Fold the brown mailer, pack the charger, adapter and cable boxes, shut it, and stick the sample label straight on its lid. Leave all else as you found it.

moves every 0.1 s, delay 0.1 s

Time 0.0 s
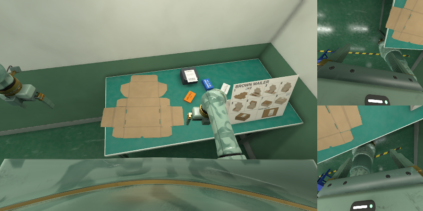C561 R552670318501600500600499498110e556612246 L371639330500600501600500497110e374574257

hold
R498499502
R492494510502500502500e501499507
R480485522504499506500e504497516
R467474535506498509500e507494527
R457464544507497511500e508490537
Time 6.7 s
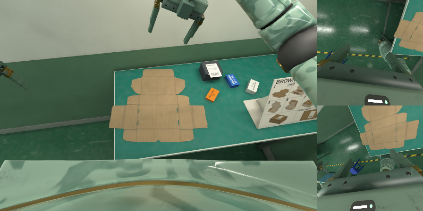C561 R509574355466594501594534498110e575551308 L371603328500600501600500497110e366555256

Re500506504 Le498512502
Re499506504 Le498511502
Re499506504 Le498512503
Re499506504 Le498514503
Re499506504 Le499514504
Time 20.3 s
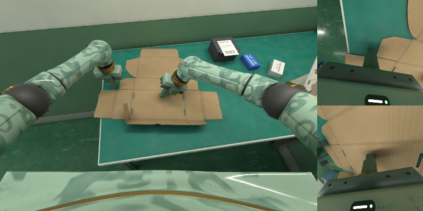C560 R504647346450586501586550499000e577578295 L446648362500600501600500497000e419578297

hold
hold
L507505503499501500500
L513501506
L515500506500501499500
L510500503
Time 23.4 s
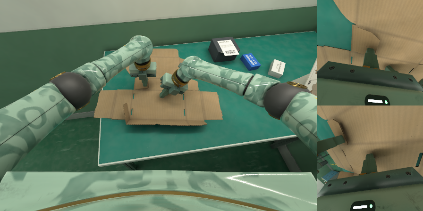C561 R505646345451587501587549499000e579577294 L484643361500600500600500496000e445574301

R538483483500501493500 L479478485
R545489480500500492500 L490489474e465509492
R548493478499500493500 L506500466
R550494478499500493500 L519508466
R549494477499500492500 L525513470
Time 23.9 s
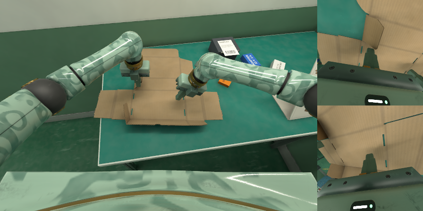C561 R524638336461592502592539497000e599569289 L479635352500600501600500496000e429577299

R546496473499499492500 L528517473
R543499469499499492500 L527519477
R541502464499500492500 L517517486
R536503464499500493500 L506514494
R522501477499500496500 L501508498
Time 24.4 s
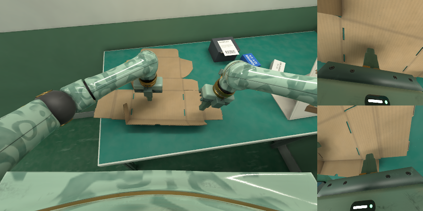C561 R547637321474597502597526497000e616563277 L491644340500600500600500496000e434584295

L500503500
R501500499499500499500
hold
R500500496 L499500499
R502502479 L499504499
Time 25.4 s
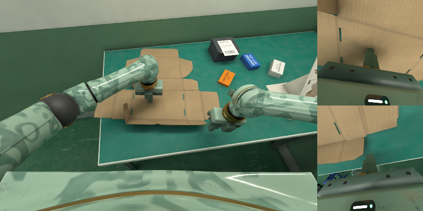C560 R550640299479598501598521497000e623563268 L491647340500600501600500496000e435585295

R480505524
R497505543
R501500500500500500510 L501500500500500500500
R499501500499500500505
hold
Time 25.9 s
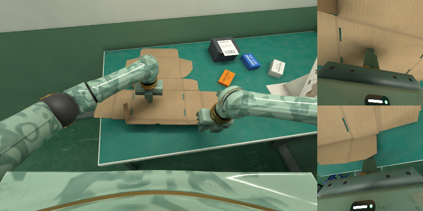C561 R542641301479598500598521497007e617567273 L491647340499600500600501496000e435585294

L499500500
hold
hold
R499502497501500500500 L499502500
R499505493 L499504499
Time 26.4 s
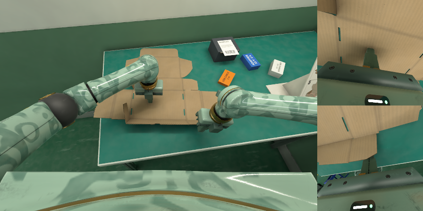C561 R542641301479598500598521497000e617567273 L491647340500600500600500496000e435585294

R499507494 L498505499499500500500
R500508499
R500504505
R500496510
R501492514
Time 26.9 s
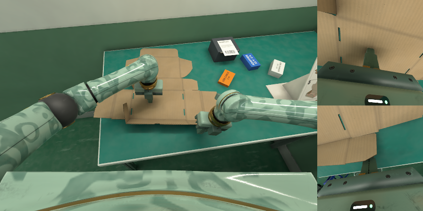C561 R542644300479598501598521497000e616569273 L491647340500600500600500496000e435585294

R502492515
R502496517
R502500518
R499502521
R496502525
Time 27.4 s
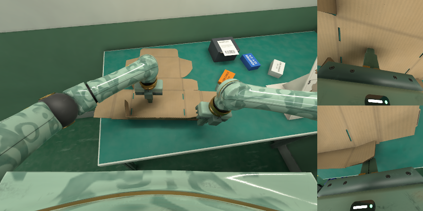C561 R543642309479598500598521497000e615567276 L491647340500600500600500496000e435585294

R491500526
R484500524501500500500
R478496520
R474491515
R471487509
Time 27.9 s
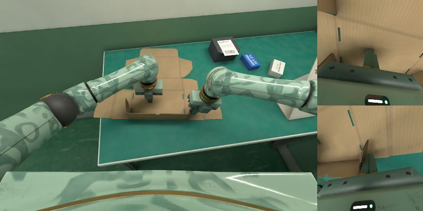C561 R535641321479598501598521497000e607568283 L491647340500600500600500496000e434585294

R471487503
R472488497
R474491491
R478495488
R483501487
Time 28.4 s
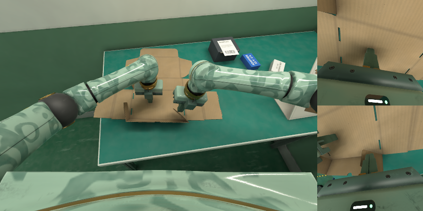C561 R521636320479598501598521497000e598568291 L491647340500600500600500496000e435585294

R488505487
R493505488
R501499499
R513492515
R525489523
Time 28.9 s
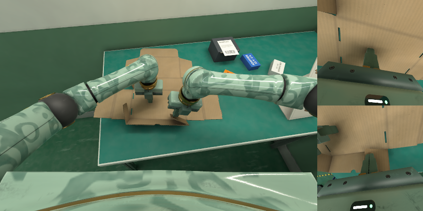C561 R518636317479598501598521497000e596570292 L491647340500600500600500496000e435585295

R532490521
R537495523500500495500
R540503529500500486500
R539508536499500484500
R536510541499500487500
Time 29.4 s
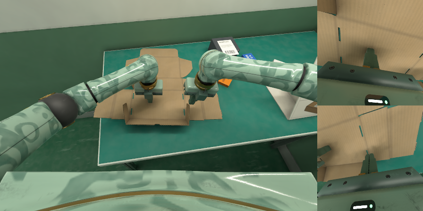C561 R537634330491600501600510497000e602564291 L491647340500600500600500496000e434585294

R533510543500500493500
R529511546501500497500
R522515546
R516521545
R510522533
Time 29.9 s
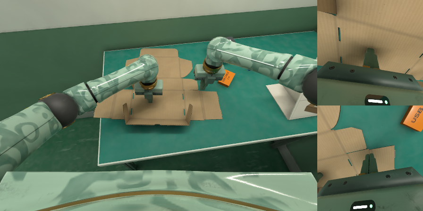C561 R552641353499600499600501497000e593564296 L491647340500600500600500496000e434585294

R504519515
R500514504
R499512500
R499509500
hold
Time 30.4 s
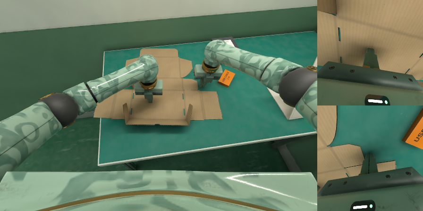C560 R555649359499600500600501497000e583568298 L491647340500600500600500496000e435585295

hold
R495503501
R490501501
R488500501
R493500501
R494497500
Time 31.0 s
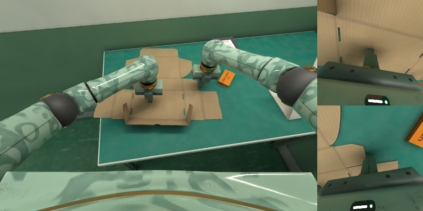C561 R553649359500600500600500497000e582568299 L491647340500600500600500496000e435585294

R493494500
R493489500
R492485500
R490482500
R487481500
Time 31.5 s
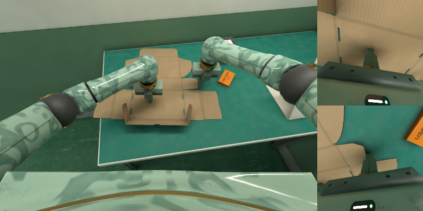C561 R551645360501600500600499497000e583567299 L491647340500600500600500496000e434585294

R483481500e500489505
R480482500
R475484500
R472487500
R467492500
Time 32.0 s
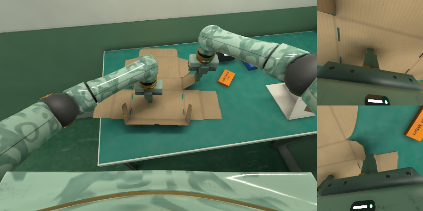C560 R545634360501600500600499497000e583561302 L490647340500600500600500496000e434585295

R467494501 L499505499
R467499501
R468504501
R470511500
R473516500
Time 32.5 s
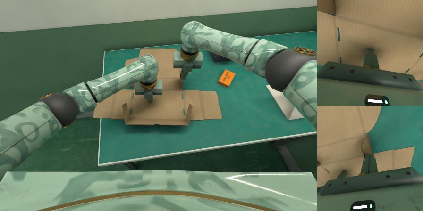C561 R528633360500600500600500497000e571561304 L491647340500600500600500496000e435585295

R479520500
R485520501501500500500
R491518501
R495514500
R497511500
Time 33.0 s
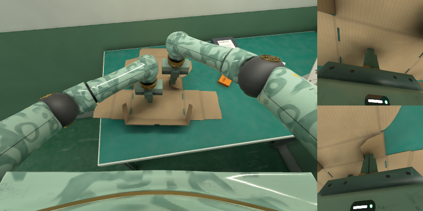C561 R518642361500600500600500497000e557566304 L491647340500600500600500496000e435585294

hold
R505492500
R514478500
R526473501
R535477502499497500500e539486502
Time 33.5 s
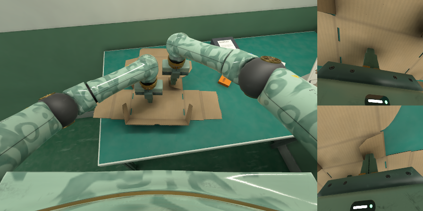C561 R520640360500600501600500497000e561565304 L491647340500600500600500496000e435585295

R540487501499482500500
R540496500499466500500
R532502500499453500500
R521505500499446500525
R511507500500443500500
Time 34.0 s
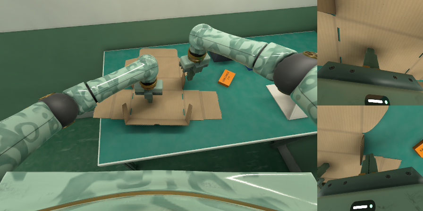C561 R538634360499600500592501540000e578562302 L491647340500600500600500496000e434585295

R504507500500442500540
R499507500500443499540
R494506501500448500540e492502501
R489506501500467500540
R484505501500488500516
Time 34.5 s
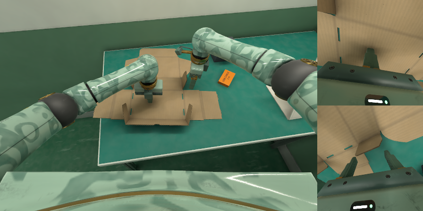C561 R540638360499600499514501599095e578566301 L491647340500600500600500496000e435585295

R482504500
R482503499501500500500
R489502494
R496499488500500500500
R500493487
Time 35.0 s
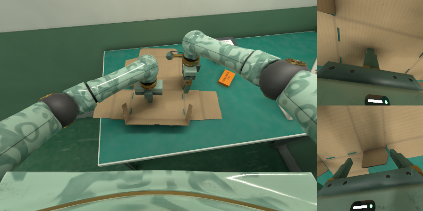C561 R532640360500600500503500600110e572567302 L491647340500600500600500496000e435585294

R500487488498500500500
R500485486496500500500
R500484484494500500500
R499485482492500500500
R499486482490500500500
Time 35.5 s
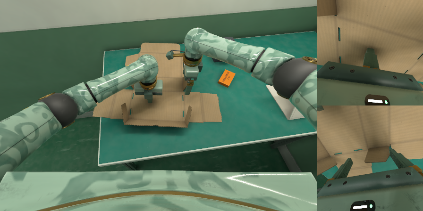C561 R532633353500600497503503600110e579564301 L491647340500600500600500496000e435585294

R499488480487500500500
R499489479486500500500
R499494477
R499500476
R500504476
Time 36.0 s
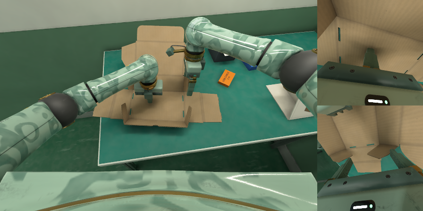C561 R532626345499598483503518598110e581560302 L491647340500600500600500496000e435585294

R500506478495500500500
R500507484
hold
R501508496
hold
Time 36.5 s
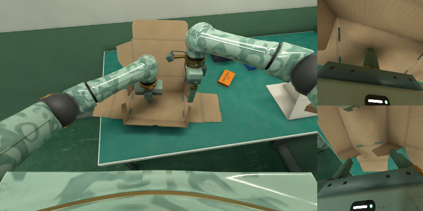C560 R531625337500599483503517598110e586560301 L491647340500600500600500496000e435585295

R501508496496499501500
R501506492497497501500
R500505487498495500500
R499505484496496500500
R499505483494498500500
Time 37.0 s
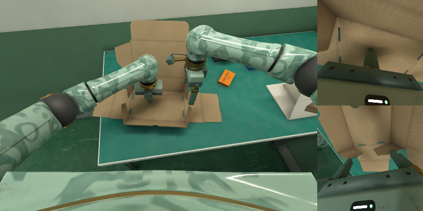C560 R531625334500599483499517599110e588561300 L491647340500600500600500496000e435585295

R500506483492500500500
R500507484492500500500
R500509489499500500500
R500510495506500500500
R500509501506500500500
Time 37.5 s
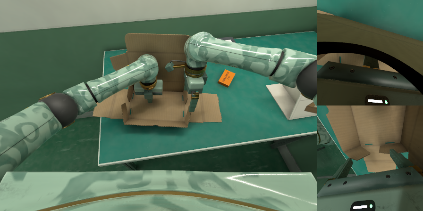C560 R531627327500598481498519598110e590562299 L491647340500600500600500496000e435585295

R500507505502500500491
R500506507500500500500
R500507507501500500491
R501507508502500500500
R500507507502500501492
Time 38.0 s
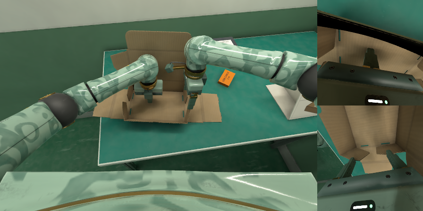C560 R531628330500599488498512599091e591563298 L491647340500600500600500496000e435585295

R501507508503500501500
R501507508504501500493 L499502500
R501508508506501500500 L497485498500501500500
R501508507507501500493 L493465497500502500500
R501508504504500500500 L489454497500502500500
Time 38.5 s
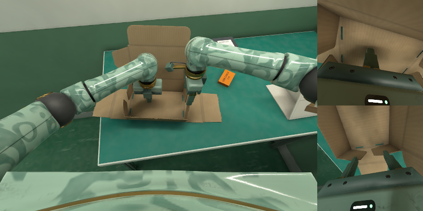C560 R531628334500600499499501600067e592563297 L490643339500600501600500495000e433584295

L484454496499502500500
L476456496
R500507500 L468461496
L459473498
L453484500
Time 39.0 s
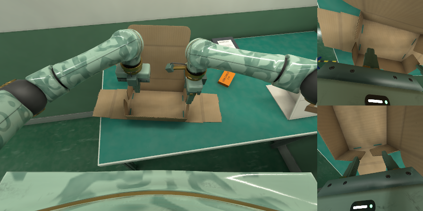C560 R531628335500600502499498600067e592564297 L477621337500600501600500493000e418575298

L449493502
L447500503
L447506504e468501478
L448510504e473503477
L451518503e477506477
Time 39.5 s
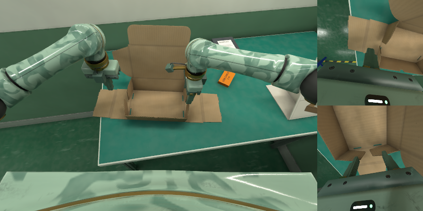C560 R531628335500600502499498600067e592564297 L450620338501600500600499493000e399572291

L455526503
L458532503
L460534503
L467538502
L476540501
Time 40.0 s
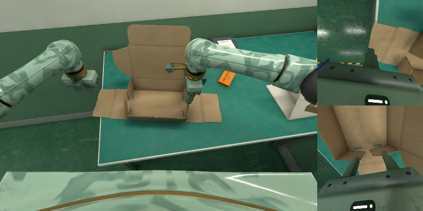C560 R531628335500600502499498600067e592564297 L427635340500600499600499493000e389576280

L487532501
L496521500
R501507500 L501514500
L501511500
L500506501
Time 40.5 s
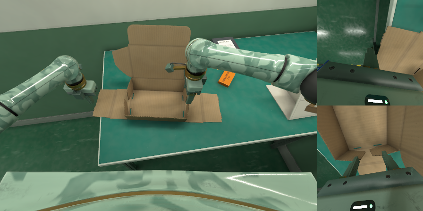C560 R531628335500600502499498600067e592564297 L422648340500600499600500493000e391581276

L500502501
hold
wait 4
L501500501
hold
hold
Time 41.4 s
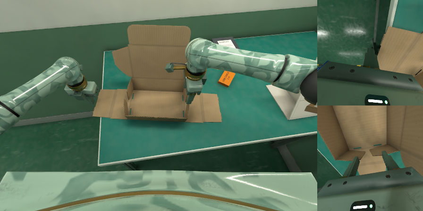C560 R531628335500600502499498600067e592564297 L423649340500600500600500493000e391581276

L500501501
hold
L504500500
L510498499
L512498499
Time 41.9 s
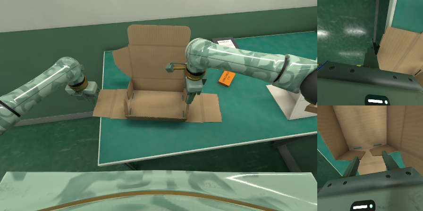C560 R531628335500600502499498600067e592564297 L424649340500600500600500493000e392581277

L509500500
L505499500
L504496501500500500500
L504491501
L505486501
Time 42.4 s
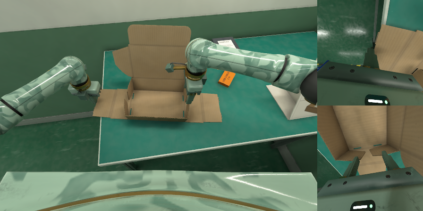C560 R531628335500600502499498600067e593564297 L426648340499600500600501493000e393582277

L507483500
L510481500
L513481501
L515483501
L517486501
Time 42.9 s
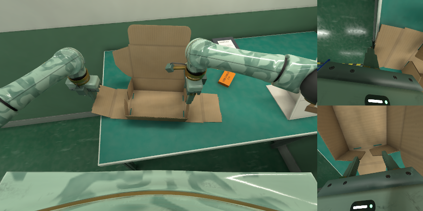C560 R531628335500600502499498600067e593564297 L429638340499600500600501493000e391579279

L518489500
L523492500500500496500
L530494500500500491500
L533499499499500486500
L528504499499500483500
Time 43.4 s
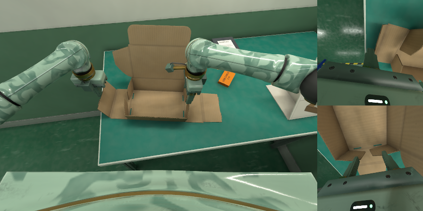C560 R531628335500600502499498600067e592564297 L440632339506600500600494492000e393577282

L518512499499499485500
L507521499
L500529500500500500500
L497534500501500506500
L498527500501500508500
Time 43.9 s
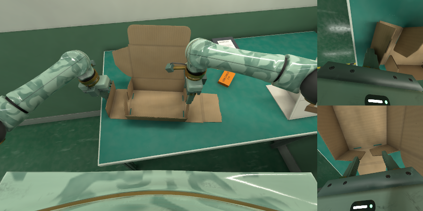C560 R531628335500600502499498600067e592564297 L445642339519598498598481493000e395582279

L503513500
L505499500
L506490500
L507483500500500499500
L510480501500500498500
